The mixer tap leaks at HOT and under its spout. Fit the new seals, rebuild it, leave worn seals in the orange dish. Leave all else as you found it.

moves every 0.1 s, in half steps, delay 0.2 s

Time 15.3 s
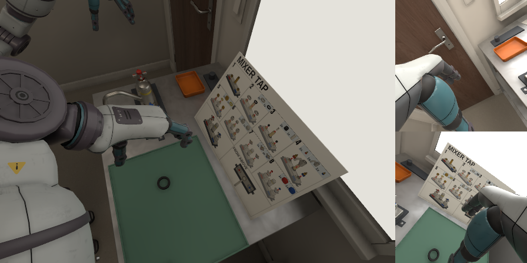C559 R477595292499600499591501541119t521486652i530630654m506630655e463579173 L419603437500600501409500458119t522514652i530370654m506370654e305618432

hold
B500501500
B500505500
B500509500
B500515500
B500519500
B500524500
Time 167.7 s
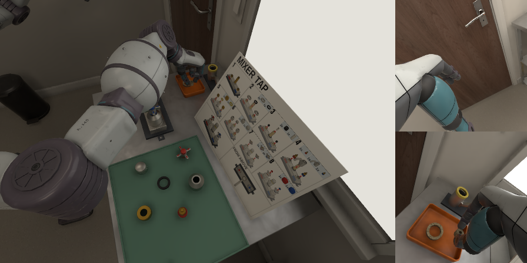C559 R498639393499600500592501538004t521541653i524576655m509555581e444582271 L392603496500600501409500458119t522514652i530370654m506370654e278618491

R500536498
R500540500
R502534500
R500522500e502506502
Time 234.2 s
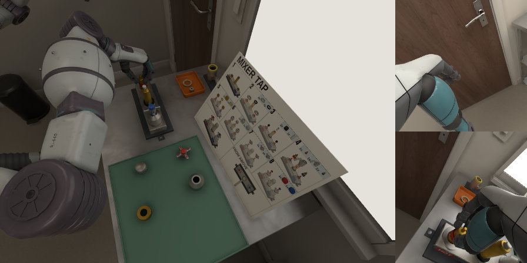C559 R447632388500600500593500538013t521540653i534573655m509573655e444585263 L392603496500600501409500458119t522514652i530370654m506370654e278618491

R500452500t500495500i500506500m500506500e496468503
R500426500t501492500i500509500m500509500e495458505
R499418496t501490500i500511500m500511500e494458501
R500428488500498500500t500490500i500511500m500511500
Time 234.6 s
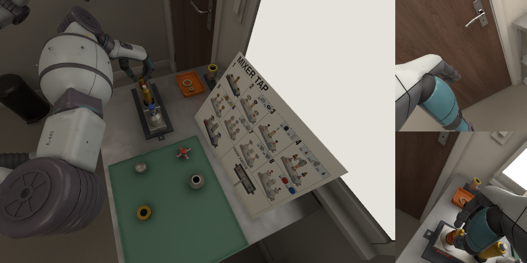C559 R447628388500600500593500538017t521538653i534576655m509576655e444581263 L392603496500600501409500458119t522514652i530370654m506370654e278617491

R505452465498492500500t500490500i500511500m500510500
R512468437500484500500t500494500i500507500
R516486408500480502500e482512387
R516496392500476502500e472520371
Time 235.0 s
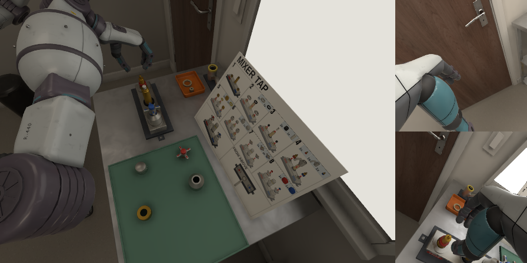C559 R447613385500600500592500540043t521526653i534590655m509590655e442575261 L392603496500600501409500458119t522514652i530370654m506370654e278618491

R517498386500474500500e463524366
R517500386500474500500e455528367
R517502386500474500500e448530373
R517502386500474502500e440528378
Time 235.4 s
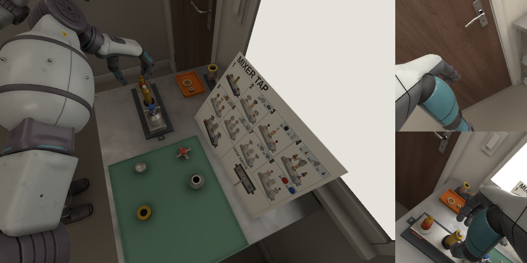C559 R451612362500600500583500556049t521523653i534593655m509593655e435580230 L392603496500600501409500459119t522514652i530370654m506370654e278618491

R518508384500474502500e433528383
R519508386500474502500e428526388
R517516386500474502500e425528398
R517524388498474500500e422526405
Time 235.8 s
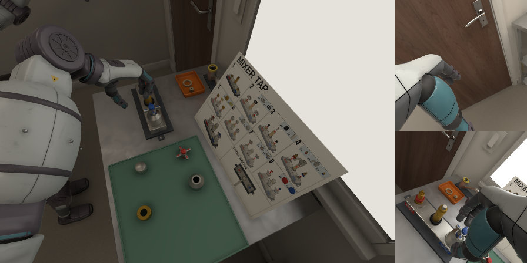C559 R454612342500600500573500569049t521523653i534593655m509593655e425584211 L392603496500600501409500459119t522514652i530370654m506370654e278618491

R517534390498476500500e422524415
R517538392500476502500e419520420
R516542392500474502500
R518542394500474500500
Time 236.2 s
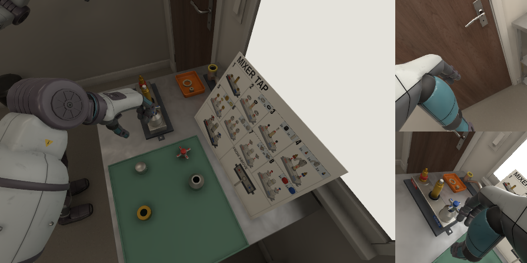C559 R457617319501600500559500581049t521523653i534593655m509593655e409589191 L392603496500600501409500459119t522514652i530370654m506370654e277618491

R516544394498474500500
R516544394498476500500
R516544394498474500500
R516544394500474502500
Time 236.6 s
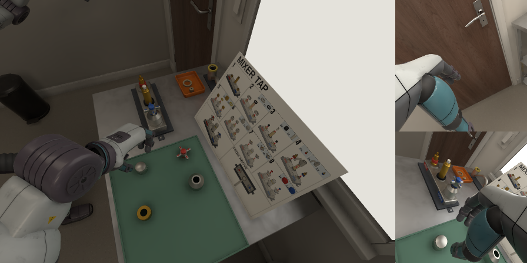C559 R460625297500600500543500590049t521523653i534593655m509593655e394593178 L392603496500600501409500459119t522514652i530370654m506370654e277618491

R515540402498476502500
R515536415498480500500
R510526438498484500500
R508518458498490500500
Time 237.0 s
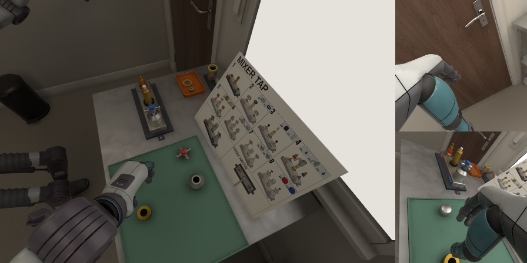C559 R464635274500600500525500597049t521523653i534593655m509593655e380594170 L392603496500600501409500459119t522514652i530370654m506370654e277618491

R503508479
hold
R500500498
R500500500500500500500
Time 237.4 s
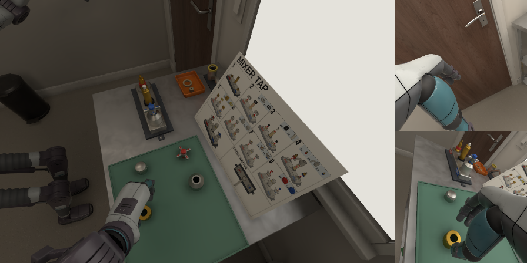C559 R465638267500600500518500598049t521523653i534593655m509593655e378594169 L392603496500600501409500458119t522514652i530370654m506370654e278618491

hold
hold
R500510500
R500522498
R500538498
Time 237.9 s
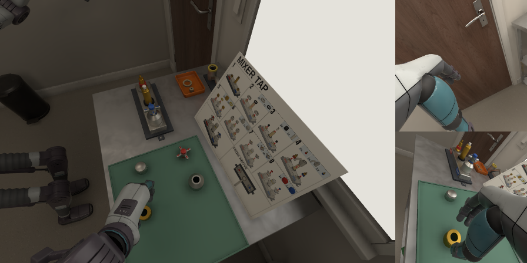C559 R465638266500600500518500598049t521523653i534593655m509593655e378594169 L392603496500600501409500458119t522514652i530370654m506370654e278618491

R500546498
R500540498
R500528500
R500512500
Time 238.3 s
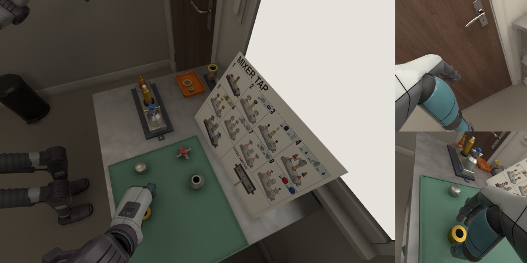C559 R465646266500600500518500598049t521523653i534593655m509593655e378594169 L392603496500600501409500459119t522514652i530370654m506370654e278618491

hold
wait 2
Rt500506500i500497500m500496500
Rt500510500i500493500m500493500
Rt500512500i500490500m500490500
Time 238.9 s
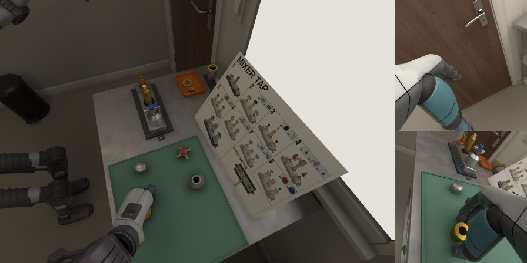C559 R465648266500600500518500598049t521523653i534593655m509593655e377594168 L392603496500600501409500458119t522514652i530370654m506370654e278618491

Rt500505500i500489500m500493500
Rt500498500i500499500m500499500
Rt501508498i499498499m500497498
Rt502518495i499495498m499494497
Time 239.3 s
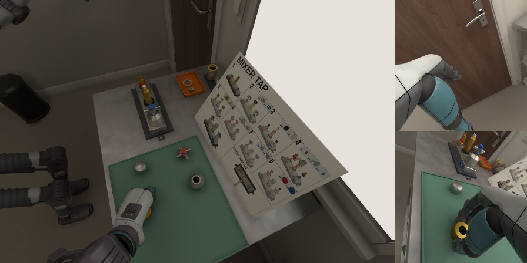C559 R465648266500600500518500598033t521531654i534585655m509585655e377594168 L392603496500600501409500458119t522514652i530370654m506370654e278618491

Rt502523494i499491498m499491497
R500492500m499490497
R500476502i499489498
R500452510500498500500
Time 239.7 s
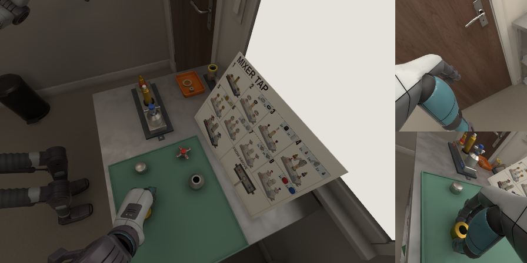C559 R465648266500600500518500598031t522533653i534585655m509585654e377594168 L392603496500600501409500459119t522514652i530370654m506370654e278618491

R496432523500496500500i498489497
R493426548500490500500
R490436577500484502500
R487448599500478502500
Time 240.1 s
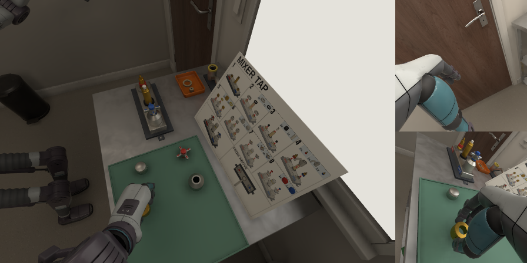C559 R464638269500600500517500599031t522533653i534585655m508585654e381594170 L392603496500600501409500458119t522514652i530370654m506370654e278618491

R486456607500478500500e580496548
R485458610500478500500e579490552
R483458610500478500500e580488560
R483460610500476500500e581490566
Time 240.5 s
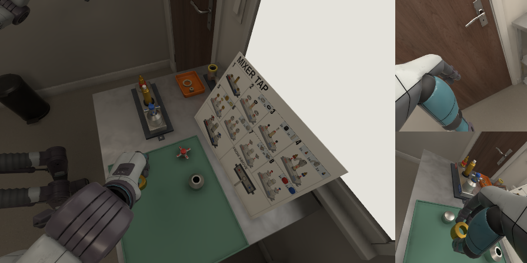C559 R462629286500600500504500600031t522533653i533585655m508585654e392594177 L392603496500600501409500458119t522514652i530370654m506370654e278617491

R485460612500476500500e580484572
R485460612500478500500
R483462612500478500500
R483466612502478500500
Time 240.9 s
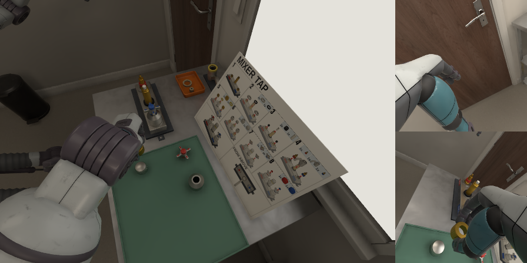C559 R459619311500600499486501599031t522533653i533585655m508585654e413591195 L392603496500600501409500458119t522514652i530370654m506370654e278617491

R485474614502478500500e569484594
R484484616500478500500e564482595
R484488616500476500500e560488600
R482490618502476500500e557494608
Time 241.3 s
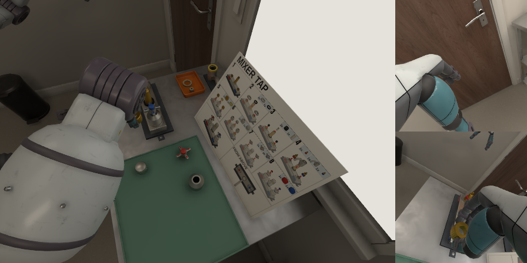C559 R455613334500600500471500596031t522533653i533585655m508585654e427588214 L392603496500600501409500458119t522514652i530370654m506370654e278617491

R484494618502478500500t500520494e552494611
R484496618502478500500e546490614
R484498616500478500500e538490612
R483504614500478500500e532494612
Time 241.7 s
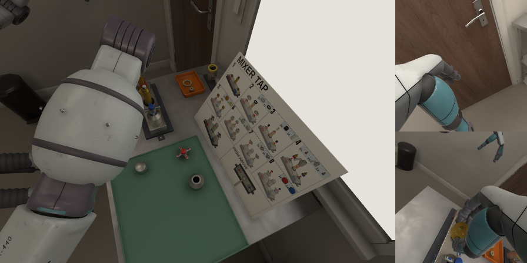C559 R452611355500600500457500590031t521533653i533585655m508585654e436587230 L392603496500600501409500458119t522514652i530370654m506370654e278618491

R485508610502480500500
R486528593502482500500
R490540568502486498500
R494558539500492498500e505524534
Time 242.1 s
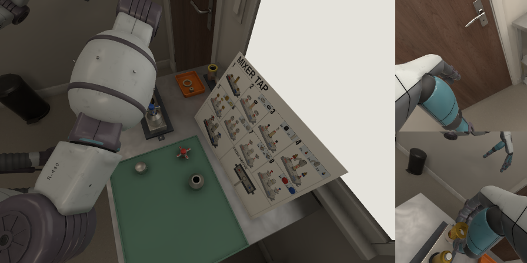C559 R449613380499600500442500582031t520533653i533584655m508585654e443586259 L392603496500600501409500458119t522514652i530370654m506370654e277617491

R498570514e504530510
R500566502e501530494
R502552498502500500500e501526492
R502524500
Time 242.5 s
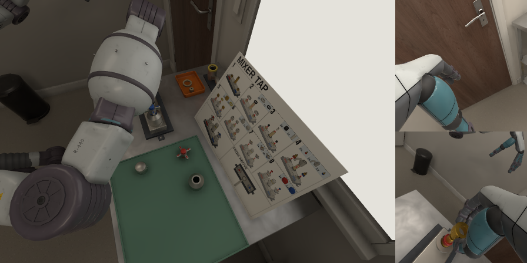C559 R448623388500600499438501579031t520533653i533584655m508585654e444590264 L392603496500600501409500458119t522514652i530370654m506370654e277617491

hold
R498502500
hold
hold
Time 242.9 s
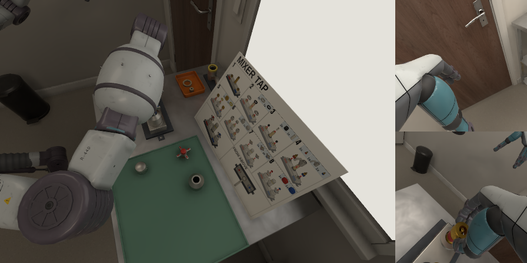C559 R448630388500600500438500579031t520533653i533584655m508585654e444594262 L392603496500600501409500458119t522514652i530370654m506370654e278618491

hold
R498502498
R497504496
R497508496
R500508498
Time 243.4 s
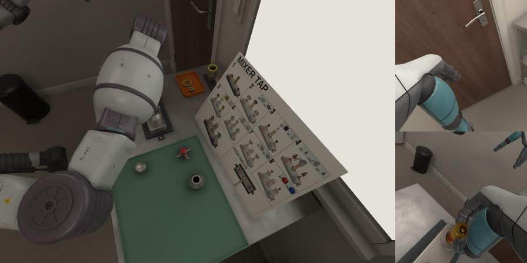C559 R447630388500600500438500579031t520533653i533584655m508585654e444594262 L392603496500600501409500458119t522514652i530370654m506370654e278618491

R500510500
R500510500
R500512500
R500510500
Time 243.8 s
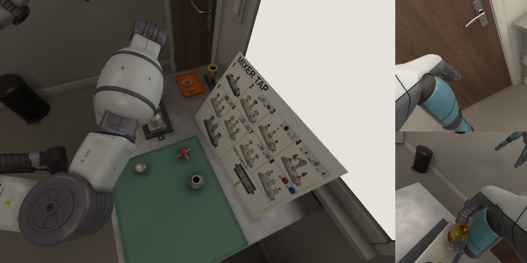C559 R447632387500600500438500579031t520533653i533584655m508585654e444595262 L392603496500600501409500458119t522514652i530370654m506370654e278618491

R500510500
R500512500
R500512500
R500510500
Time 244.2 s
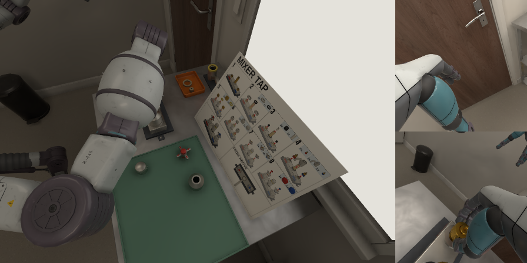C559 R447635387500600500438500579031t520533653i533584655m508585654e444596261 L392603496500600501409500458119t522514652i530370654m506370654e278618491

R500506500
Rt502520495m501490497
hold
hold
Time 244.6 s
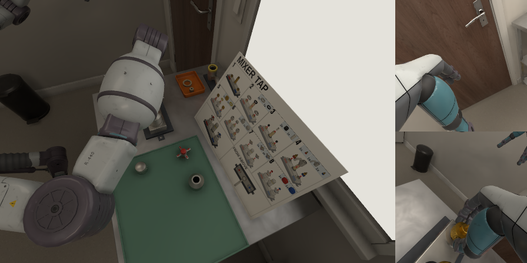C559 R447636387500600500438500579031t520533653i533584654m509585654e444598261 L392603496500600501409500458119t522514652i530370654m506370654e278618491

R500500498500508500500
R500500498500520500500e497488482
R498500498500544500500
R498500498500570500500
R497500496500582500500e488464439
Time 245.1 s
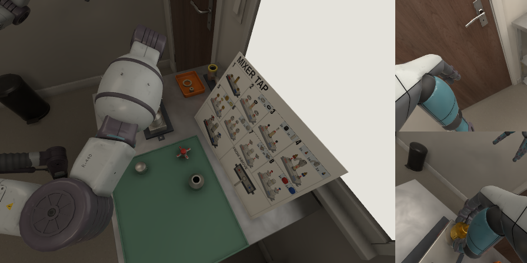C559 R447636387500600500446500584031t520533653i533584654m510585654e444597260 L392603496500600501409500459119t522514652i530370654m506370654e278618491

R497500496502582500500
R496500499502578500500t504520495e490458461
R496500499502576500500
R496500499500578500500e497480496
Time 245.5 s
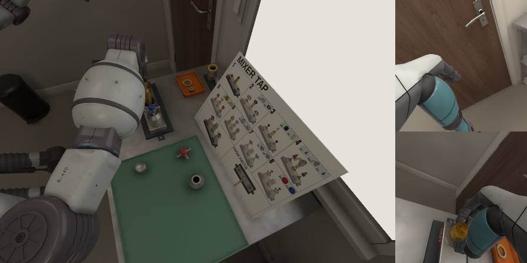C559 R447636387500600500498500600031t520533653i534584654m510585654e442590250 L392603496500600501409500458119t522514652i530370654m506370654e278618491

R496500499500580500500
R494500501500582500500
R494500501500588500500e507472547
R494500501500592500500
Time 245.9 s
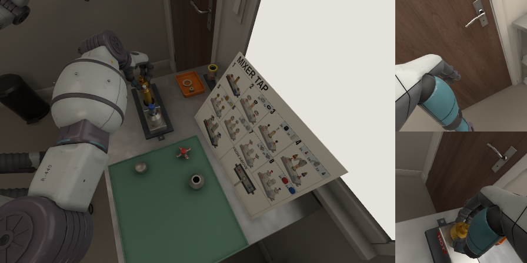C559 R447636387499600500550500587031t521534653i534585654m510585655e441585248 L392603496500600501409500458119t522514652i530370654m506370654e278618491

R494500503500600498500e510470592
R494500503498610500500
R495500505498616500500e506478631
R495502505496618501500e497458636
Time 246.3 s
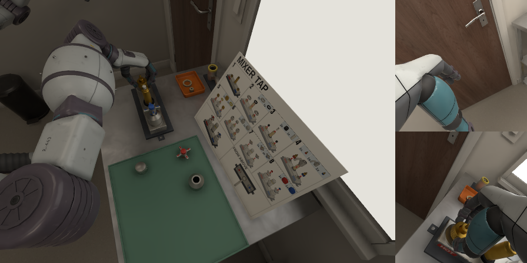C559 R447636388499600501593500537031t521534653i534585655m510585655e443581260 L392603496500600501409500458119t522514652i530370654m506370654e278618491

R495502507496618501500e479410637
R495502507496618501500e462378631
R497500505496618501500e447368626
R499500504496616501500e443392614
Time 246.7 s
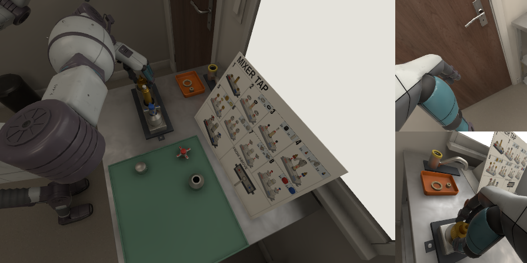C559 R447636388499600502590501457031t521534653i534585654m510585654e443572284 L392603496499600501409500459119t522514652i530370654m506370654e278618491

R501500504498598500500e461444585
R499500504498574502500e478482556
R500500502498558502500e478478542
R498502502498554502500e450430554
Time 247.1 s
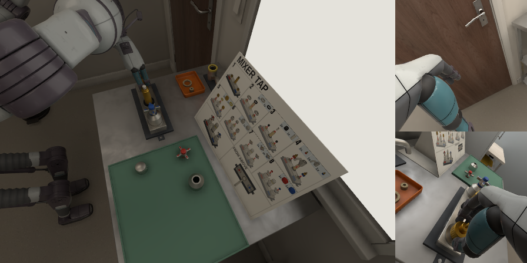C559 R447636388501600501538500408031t522534653i534585655m510585654e433552305 L392603496500600501409500458119t522514652i530370654m506370654e278618491

R498500502500544500500e434408557
R498498502502524500500e453436538
hold
hold
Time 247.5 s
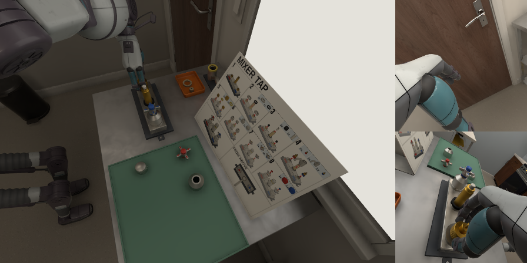C559 R447636389501600500506500400031t523534653i534585655m510585654e425540315 L392603496500600501409500458119t522514652i530370654m506370654e278618491

R498500502500500500500
hold
Rt500515496i499491498m499492497
R498500502500498500500t500506499i499496499m500497499
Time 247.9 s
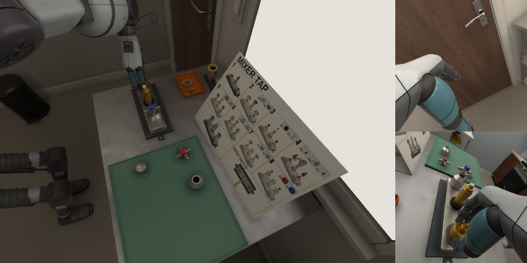C559 R447636389500600500504500400031t523534653i534585655m510585654e422538317 L392603496500600501409500458119t522514652i530370654m506370654e278617491

R498500502500494500500t500499500i499500500m501500500
R498500502500482500500i500501500m500501500
R498500500500464502500t500499500e516512473
R500500500500432500500t500499500i500501500m500501500e529520451
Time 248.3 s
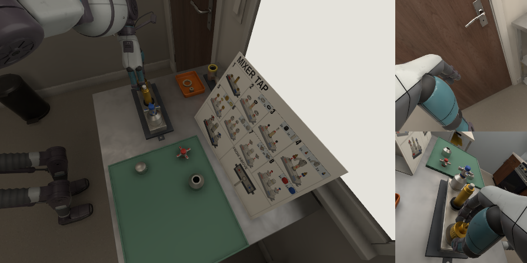C559 R447636389500600499510499400034t523532653i534587655m510586655e422537316 L392603496500600501409500459119t522514652i530370654m506370654e278617491

R502502498502402500500t500497500i500501500m500502500e537522425
R500500500502384500500t500497500i500502500m500504500e540526409
R500500498502380498500
R500500498502380498500i500500499e537532385
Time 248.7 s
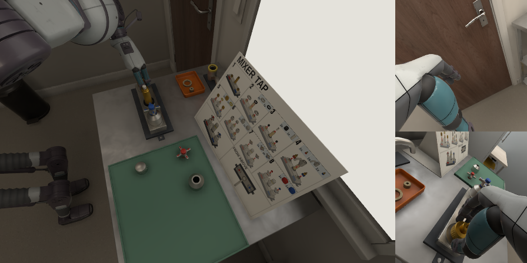C559 R447636389499600500556500417038t523530653i534589655m510589655e427540308 L392603496500600501409500459119t522514652i530370654m506370654e278618491

R500498498502382500500t499498500i500499500m500499500
R502500498502382500500m500498500
R502500498502382500500i500499500e513526366
R499500496502388500500
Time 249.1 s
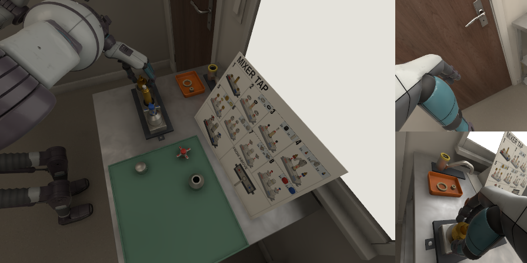C559 R447636389499600499599500486041t522528653i534590655m509590655e434546287 L392603496500600501409500459119t522514652i530370654m506370654e277618491

R499498496504394499500e504536384
R502500498504404501500
R502500498504416501500
R502500498502424502500e501534443
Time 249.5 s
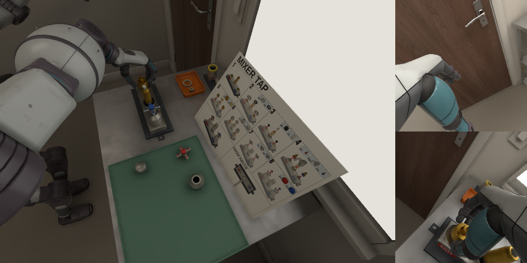C559 R447636388501600498580500559041t522528653i534588654m509589655e436552263 L392603496500600501409500459119t522514652i530370654m506370654e278618491

R502502500502426502500
R504500499502430502500
R504500499503434504500
R502500500503434504500e520588487
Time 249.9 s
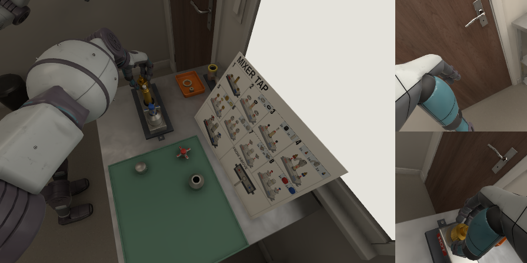C559 R447636388501600499538500592041t522527653i534588654m509589655e437558252 L392603496500600501409500459119t522514652i530370654m506370654e278618491

R502502500500432502500e524612500
R504504497500428502500t499500500
R502504500498424502500
R500500502498418502500e517552554
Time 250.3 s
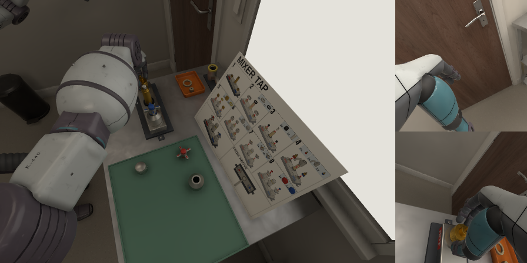C559 R447636388501600500492500600041t522527653i534588654m509589655e440574249 L392603496500600501409500458119t522514652i530370654m506370654e277617491

R498502500498410502500
R498500500498414502500e514534579
R500502502498446502500
hold
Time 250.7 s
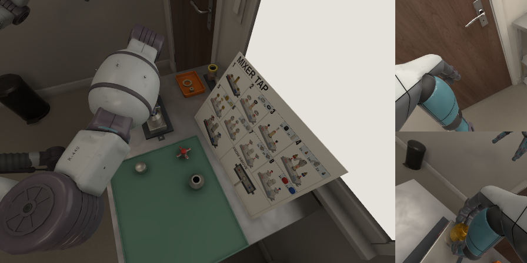C559 R447636388501600501438500578041t521527653i534589654m509589655e443587258 L392603496500600501409500458119t522514652i530370654m506370654e278618491

hold
hold
Rt500501500m500499500
R500502500500506500500t500505500i500496500m500495500
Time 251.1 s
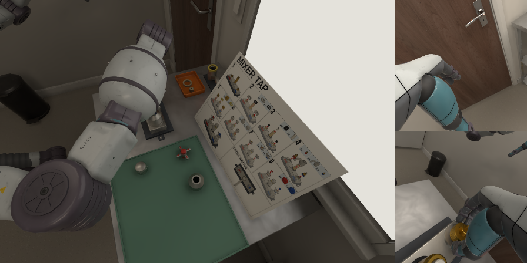C559 R447636388500600500426500568041t521527653i534589654m509589655e444589265 L392603496500600501409500459119t522514652i530370654m506370654e278618491

R500500500500516500500t500506500i500493500m500494500
R500500500500530500500t500501500i500496500m500494500e496488472
R498500500500554500500t500499500i500495500m500498500
R500500498500578500500t501506499i500499500m500498499e485460431
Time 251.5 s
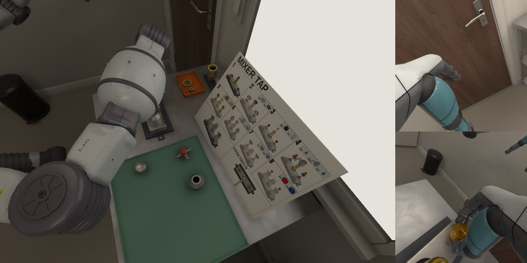C559 R447636388500600500431500573034t521529654i534584655m509584655e444589264 L392603496500600501409500459119t522514652i530370654m506370654e278618491

R500498498502586500500t502515497i499496499m499495498
R500496498504580499500t503523495i498493498m499491497
R498498500504572501500t503523494i498490497m499489496e484446462 Le500500502
R498498500502570500500i499489497m500488496
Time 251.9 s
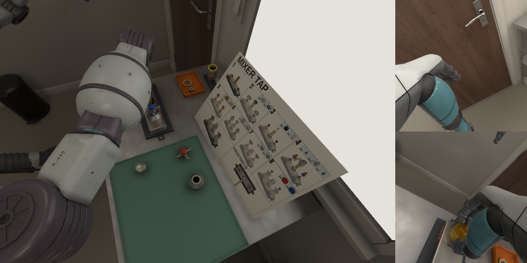C559 R447637388500600499483501598031t521531653i534583655m509584655e441579251 L392603496500600501409500459119t522514652i530370654m506370654e277617491

R498498500502570500500
R498498500502570500500t502521494e495482497
R498498500502570500500m499489496e504508510
R498498500500574498500
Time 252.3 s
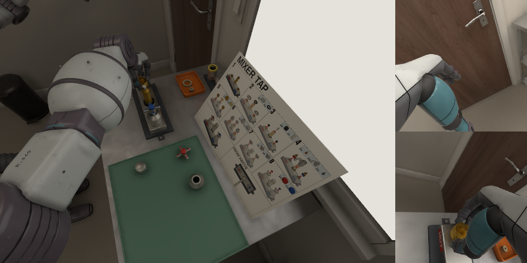C559 R447637388499600500531501595030t520532653i534582654m509583655e439570248 L392603496500600501409500459119t522514652i530370654m506370654e277617491

R498498500500578498500
R498498500500584498500
R498498500500592500500e506472576
R498498500498602500500
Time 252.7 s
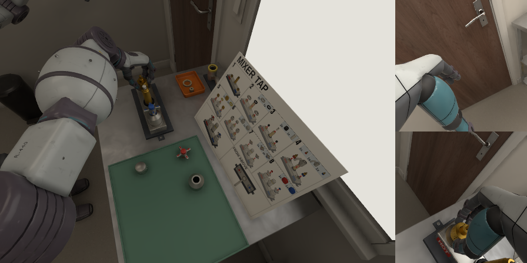C559 R447637388499600501576500565030t520532653i534583654m509584655e440570255 L392603496500600501409500458119t522514652i530370654m506370654e277617491

R498498500498610500500e502468619
R498498500496616499500 Le504502499
R498498500496618499500e490468633
R496500501496620501500e475444636
